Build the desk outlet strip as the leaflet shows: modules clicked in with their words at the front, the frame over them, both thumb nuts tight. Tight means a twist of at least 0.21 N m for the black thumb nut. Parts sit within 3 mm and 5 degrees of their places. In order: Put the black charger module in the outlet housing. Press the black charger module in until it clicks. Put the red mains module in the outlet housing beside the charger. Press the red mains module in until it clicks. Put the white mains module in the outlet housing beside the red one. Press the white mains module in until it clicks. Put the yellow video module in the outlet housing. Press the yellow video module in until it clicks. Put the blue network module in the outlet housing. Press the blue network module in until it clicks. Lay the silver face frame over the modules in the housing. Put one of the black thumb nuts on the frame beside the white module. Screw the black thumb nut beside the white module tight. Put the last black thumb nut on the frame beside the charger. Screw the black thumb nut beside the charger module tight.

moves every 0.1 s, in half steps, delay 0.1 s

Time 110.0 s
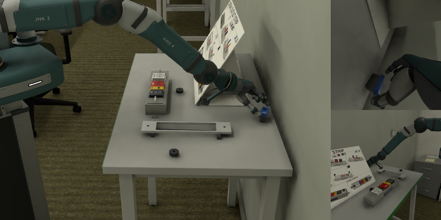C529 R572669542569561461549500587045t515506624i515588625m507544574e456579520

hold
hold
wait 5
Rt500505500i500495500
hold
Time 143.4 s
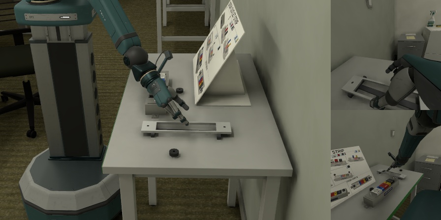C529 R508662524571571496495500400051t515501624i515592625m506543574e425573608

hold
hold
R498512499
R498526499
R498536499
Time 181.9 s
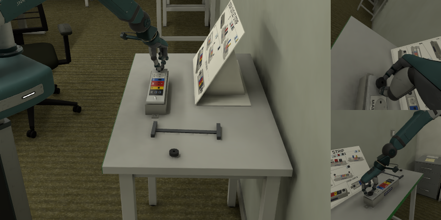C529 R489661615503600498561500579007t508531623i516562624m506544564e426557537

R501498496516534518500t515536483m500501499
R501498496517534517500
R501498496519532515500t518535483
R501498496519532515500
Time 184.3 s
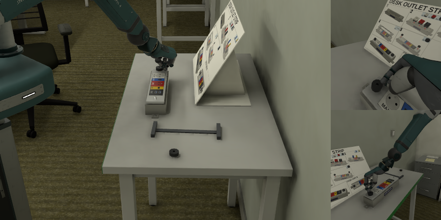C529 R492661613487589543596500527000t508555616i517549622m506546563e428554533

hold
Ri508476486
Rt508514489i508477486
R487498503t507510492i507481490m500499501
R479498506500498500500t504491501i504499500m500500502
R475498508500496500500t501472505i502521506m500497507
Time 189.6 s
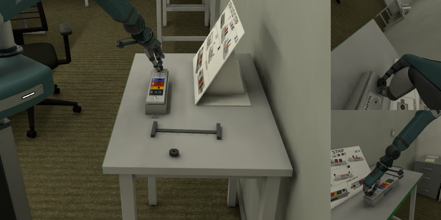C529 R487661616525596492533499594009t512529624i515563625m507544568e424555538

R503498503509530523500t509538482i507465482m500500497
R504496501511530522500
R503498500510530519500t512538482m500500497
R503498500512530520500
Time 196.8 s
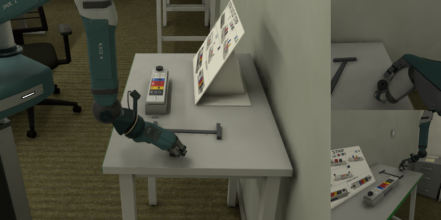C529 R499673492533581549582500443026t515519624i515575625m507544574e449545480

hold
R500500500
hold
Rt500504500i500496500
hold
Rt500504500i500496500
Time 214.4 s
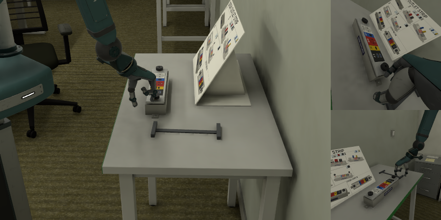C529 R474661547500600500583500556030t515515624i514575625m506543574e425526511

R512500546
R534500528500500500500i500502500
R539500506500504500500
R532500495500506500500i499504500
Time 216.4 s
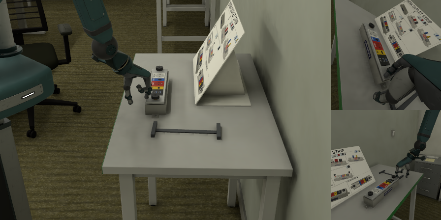C529 R473661553500600500580500560030t515515624i515577625m506543574e425527513

R539500506500504500500i500501500
R529498496501506498500i499504500
Ri498509500
R515498491i497512501
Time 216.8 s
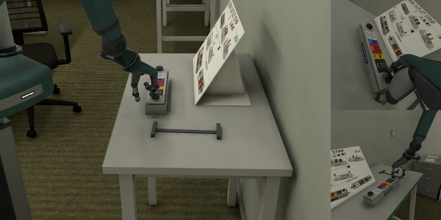C529 R478661555500600500581500559026t515515624i518569625m506543574e426529513

Ri496515501
Ri495517501
R508498494500502500500t500503500i496505501
R494498498500500500500t500507500i497498500m500500499
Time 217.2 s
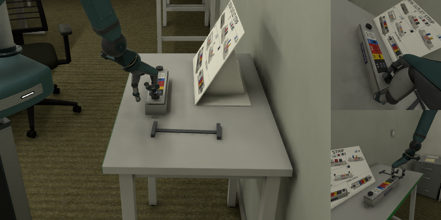C529 R478661555500600500581500559028t515515624i518572625m506543574e426529513

R492498504501498498500t500511499i498492499m500500497
R507498511t500502500i498502500m500500501
R521500509497496497500t500498500i499505500m500500501
R527500504492490494500m500500502
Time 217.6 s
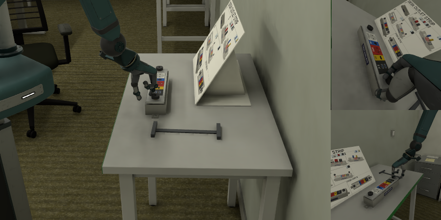C529 R478661557500600500580500560020t515522624i515570625m506543573e426529514

R527500499488482490500
R525500495484472485500
R521500496481466479500
R508502499479460475500i500499500
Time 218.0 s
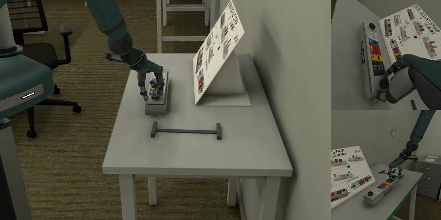C529 R484661557510599490569500572025t515519624i515575625m506543574e428531514

R497502500480460474500
R493502499485466477500
R497500497490478484500
R501500498496490492500
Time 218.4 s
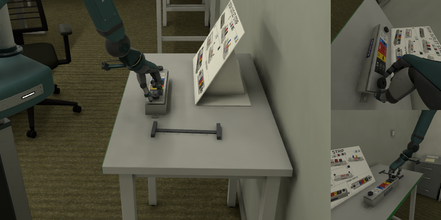C529 R485661556531594483547500588025t515519624i515574625m506543574e427531515

R500500500
hold
R498500499500500500500
Rt500505500i500495500
hold
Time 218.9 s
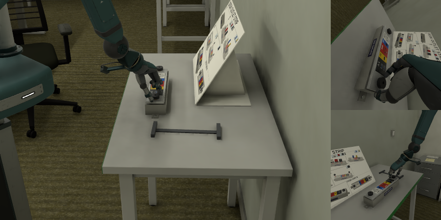C529 R485661556533593483545500589025t515519624i515574625m506543574e427531515

Ri500495500
Rt500504500i500495500
Ri500495500
Rt500504500i500495500
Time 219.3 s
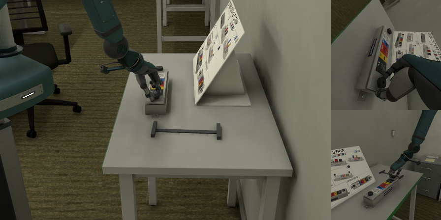C529 R485661556533593483545500589016t515525624i515568625m506543574e427531515

Rt500504500i500500499
Rt500504500i500501500
Rt500499500i500498500
Rt501512497i502484496m500500499
Rt502523492i504472490m500500497
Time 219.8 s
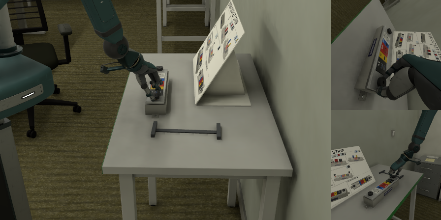C529 R485661556533593483545500589012t515528624i515567626m506543574e427531515

Rt502521493i504477492
R500498500502504504500t503524491i505475490m500500497
R500498500505512509500t503528489i505471488m500500497
R501498498509520515500t504531487i503468486m500500497
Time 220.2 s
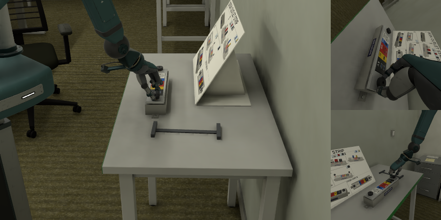C529 R485661556530594484549500587010t515529624i519564625m506543570e427531515

R504498498512526520500t505535484i503466483m500500497
R505498497515530520500t507536483i504465482m500500497
R507498495515532520500t509536483m500500497
R507498495516532518500m500500497
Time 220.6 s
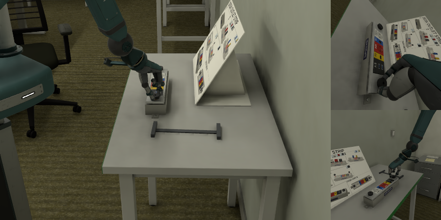C529 R485661557513598489566500575009t512529624i516564625m506544566e428531514

R505498494516532515500
R505498494517532514500m500501498
R505498494517534514500
R505498494518534512500
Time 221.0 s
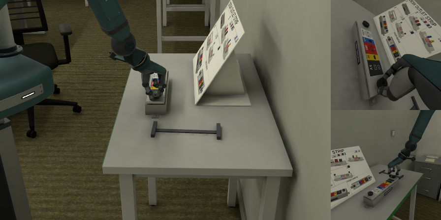C529 R485661556500600500582500557010t512529624i516564625m506544564e429531513

R503498493520532511500t511536483m500501499
R501498496521532509500
R500498497521532509500
R500500497522532508500i507467484
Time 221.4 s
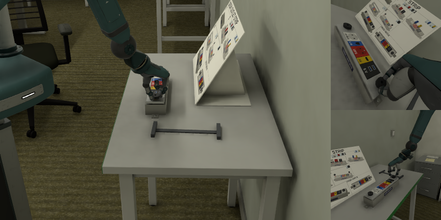C529 R486661555494599516593500536008t510531623i516563624m506545563e429531512

R500500497523530506500
R500500497525530505500
R498502496526530506500t516534484i507468484
R498502496525528505500
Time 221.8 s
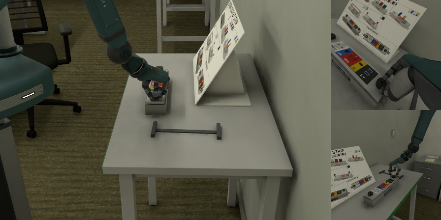C529 R486661555495594534599500514007t507532622i515563625m506545563e430532511

R500502497522522502500
R500502497516516500500t519533484
hold
hold
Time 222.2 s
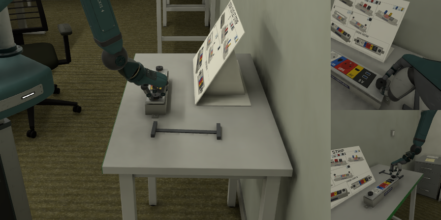C529 R485661555499589545600500502006t507533622i515563625m506545563e431533511

R499500502500500500500
Rt520533484
hold
hold
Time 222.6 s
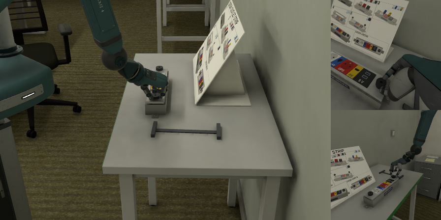C529 R485661555499589545600500502006t508533622i515563625m506545563e431533511

Rt516531487i506470486
R500500503t509514496i502486495
Rt500499500i500501500
Rt500498500i500502500
Rt501496500i500504500
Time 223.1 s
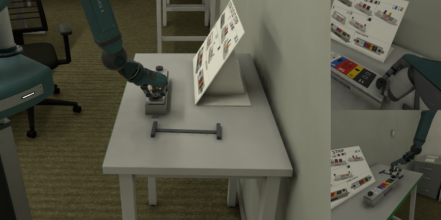C529 R485661555499589545600500502009t506531622i515566625m506545563e431533511

R502502501t505487501i500511500m500500502
Rt508485502i500512500m500498507
Rt510486502i500506500m500498507
Rt505495501m500499508
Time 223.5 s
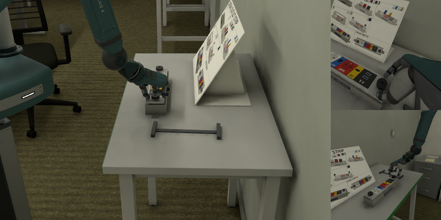C529 R486661555499589545600500502028t514517624i515577625m506543568e431533511

Rt501501500
Rt499503500m500500504
R500498500491492498500
R500496503480478496500
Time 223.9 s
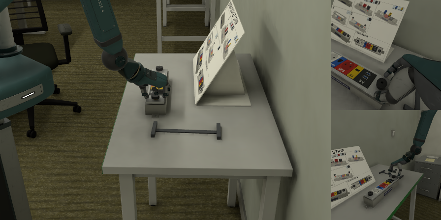C529 R486661555498590543600500504027t515518624i515575625m506543574e431533511

R501496506469466493500
R501498508465460492500
R501498508465456492500
R499498507466454488500
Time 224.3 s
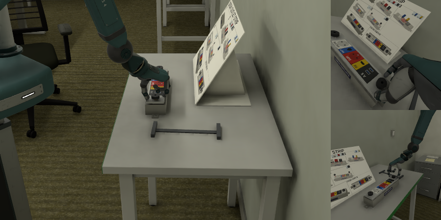C529 R486661556495598519595499532026t515518624i515575625m506543574e430531512

R498498506469454485500
R497498507471454484500
R495498506474454481500
R495500506474454479500
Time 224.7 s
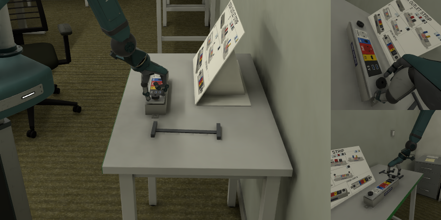C529 R486661556505600496578499563026t515518624i515575625m506543574e428531513

R493502505476454475500
R492502504479454472500
R493502502482460475500
R493502502484468479500
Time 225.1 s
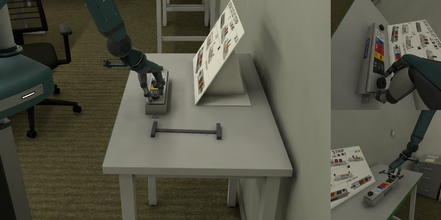C529 R485661556527595485553499585026t515518624i515575625m506543574e427531515

R496500502490480487500
hold
hold
hold
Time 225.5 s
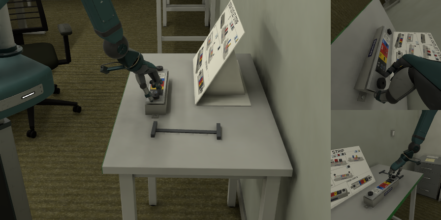C529 R485661557534593483545500589026t515518624i515575625m506543574e427531515

hold
hold
R501500498
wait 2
Rt500502500i500498500
Rt500504500i500496500
Rt500504500
Rt500504500i500496500
Rt500504500i500496500
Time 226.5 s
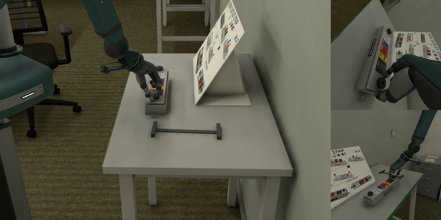C529 R485661556534593483545500589021t515521624i515572625m506543574e427531515

Ri500496500
Rt500504500i500496500
Rt500504500i500496500
Rt500504500i500496500
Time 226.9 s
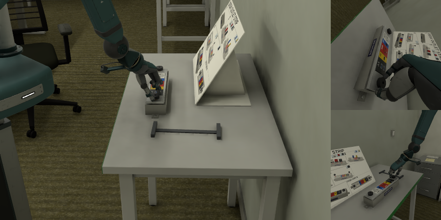C529 R485661556534593483545500589015t515525624i515568625m507543574e427531515

Rt500499500i500496500
Rt500502500i500498500
Rt501517495i502484495m500500498
Rt503529489i505474489m500500497
Rt503528490m500500497
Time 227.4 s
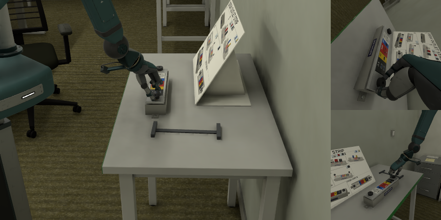C529 R485661556534593483545500589010t516528624i517564625m507543573e427531515

Rt503529489i503472488m500500497
R494502501501504506500t501533486i498470485m500500497
R496502502506514512500t502537483i499466482m500500497
R503500500510522516500t504536483m500500497
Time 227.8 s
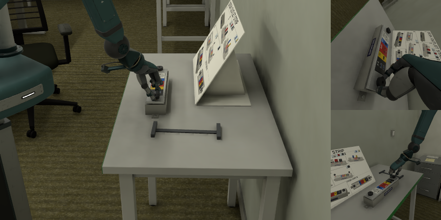C529 R485661556529594484550500587009t515529624i517564625m507543569e427531515

R504498498512526520500i505466483m500500497
R503498500513528519500m500500497
R504498498515530517500
R505498497515530517500t509536484m500501497
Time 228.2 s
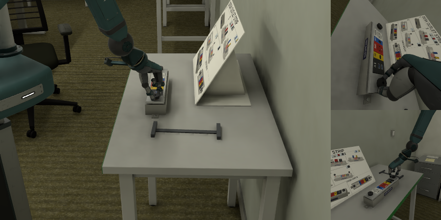C529 R485661556513599489567499575009t511530623i516563625m507543565e428531514

R507498495515530517500
R505498494516532515500
R505498494517532514500t513536483i505468483m500501499
R505498491518532512500
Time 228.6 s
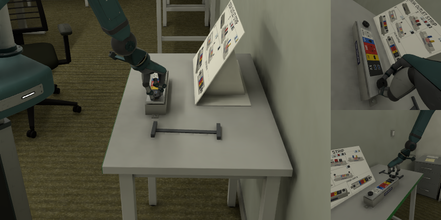C529 R485661557500600499582500557009t508530623i517562625m507545563e429531513

R505500491520532511500
R505500491520532511500t517536483
R503500490521530509500
R503500490522530508500
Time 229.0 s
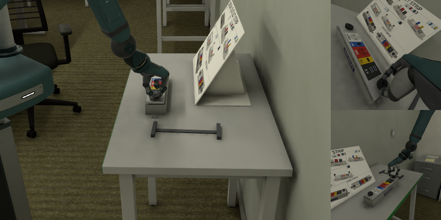C529 R486661556494599515593500537008t506530623i518562624m507545563e429531512

R503500490522530508500t520536483i504468484
R503500490521528506500
R502500491517522504500
R502502491510514503500t521536483
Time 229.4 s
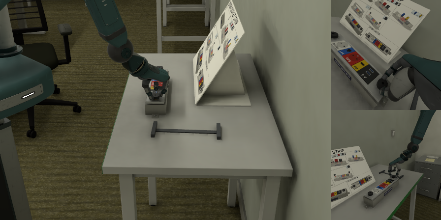C529 R485661556494595530598500519008t507531623i518563625m507545563e430532512

R503500493504506501500
Rt522536482
hold
Rt518534485i504469484
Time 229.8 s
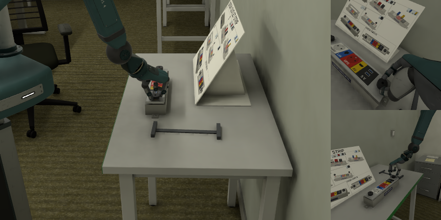C529 R485661556495595531599500517008t508531623i518563625m507545563e430532511

Rt510516496i501486495
Rt499500500i500501500
Rt499498500i500502500
Rt500496500i500504500
Rt503488500i499511500m500499504
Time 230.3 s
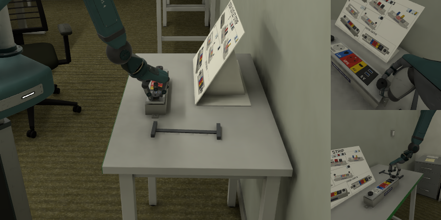C529 R486661556495595532599500517012t506528623i518566625m507545563e430532511

Rt507487501i498511500m500499506
Rt507492501i498506500m500500506
Rt505498501m500500506
Rm500500505
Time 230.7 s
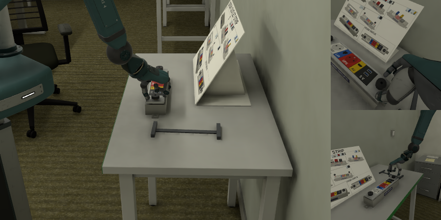C529 R486661555495595532599500516028t513517624i516575625m507544569e430532511

Rt501502500m500499504
R500494500t501501500
R500488500m500500502
R498488499
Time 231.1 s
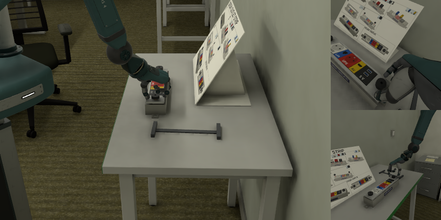C529 R486660555495595532599500516026t515518624i516575625m507543573e430531511

hold
hold
R496472499503500497500t500497500i499503500
R491444495508500491500t500485500i499515500
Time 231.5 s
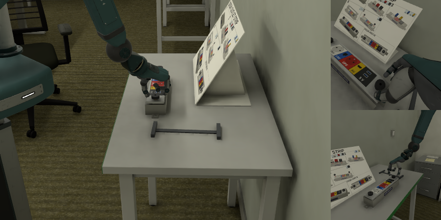C529 R486659555495595532599500516026t515518624i516575625m507544575e428529510

R485434490516500477500t500480500i500521500
R481442485523500465500
R479448485527500457500
R477454484528500456500i500502500
